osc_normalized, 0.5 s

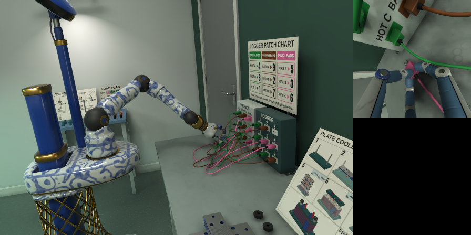R 719 120 19, 76 7 -64, -64 -6 -76, 11, tips 0 -6 139, 18 3 144, -17 3 144. Base. Camera 257 -1191 547, 14 95 -26, 98 -18 -10

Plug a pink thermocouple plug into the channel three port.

[-0.006, -0.002, 0.481, -0.002, -0.002, -0.021, 1.00, 0.000, -0.014, 0.011, -0.003, 0.007, -0.001, 0.000, 0.002, 0.006, 0.000, 0.000, 0.000]
